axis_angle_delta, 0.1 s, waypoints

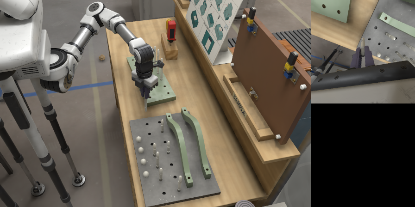R 599 -59 179, 0 0 -100, 62 -79 0, 11. Camera 448 -966 1079, 15 68 -72, 98 -21 0

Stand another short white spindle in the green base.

position: 0.4 6.9 4.3; rotation: 0.50 0.86 -0.04 0.7; gripper: 0.0
